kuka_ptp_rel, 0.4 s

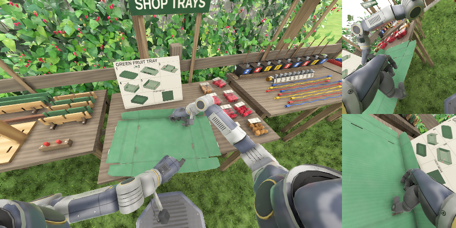R joints 39 47 -66 87 61 -71 -27, 521 -94 15, 0 0 -100, 52 85 0, 29, tips 16 17 107, 16 77 108, 6 43 74, -10 40 66, -21 39 59. L joints 66 37 -140 133 -7 -57 38, 254 -43 26, 17 -23 -96, -57 77 -29, 29, tips 16 -17 107, 16 -77 107, 6 -44 75, -10 -40 66, -21 -39 59. Torso joints 521. Base. Head -6 49. Camera 111 -8 580, 66 -7 -75, -10 -100 0

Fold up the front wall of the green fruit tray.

R: PTP_REL {A1 1.40, A2 -3.14, A3 -1.85, A4 -0.49, A5 -1.81, A6 2.19, A7 -1.84}
R: GRIP(28.4)
L: PTP_REL {A1 -0.63, A2 2.84, A3 -5.48, A4 -4.90, A5 -7.49, A6 5.63, A7 8.82}
L: GRIP(28.6)
